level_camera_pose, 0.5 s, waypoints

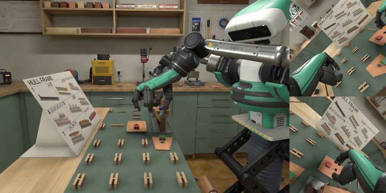R -1 219 859, 0 100 0, -100 0 -4, 31, tips 15 24 124, 24 70 126, 6 70 125, -10 40 62, -21 39 56. L 39 163 575, 0 100 0, 99 0 -13, 4, tips 16 -33 124, 16 -60 125, 7 -44 74, -10 -40 66, -21 -39 59. Base. Camera 335, 0 19 98, 100 -1 0
R500555465500600500400500496031t500500500i500500500m500500500r500500500l500500500 L510541394500600500599500487004t500500500i500500500m500500500r500500500l500500500 B500500500

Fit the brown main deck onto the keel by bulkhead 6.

R491569463498600500400498497031m500499499r500500504l500499503
